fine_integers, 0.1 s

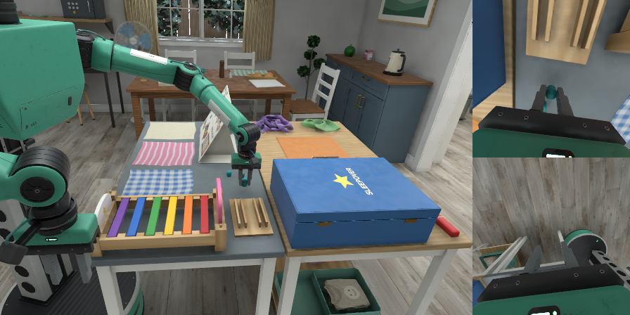R 520 -442 238, 0 -1 -100, -95 -32 1, 40. L 714 244 48, -1 1 -100, -95 -31 0, 22. Base. Camera 872 -750 688, -17 87 -47, 98 21 4
52007,-44160,23850,25438,-18304,14,3995,71412,24412,4757,-25343,18448,195,2221,0,0,0

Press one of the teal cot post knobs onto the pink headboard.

52002,-44155,23861,25438,-18305,16,3995,71553,24088,9069,-25360,18464,227,0,2,-3,-3
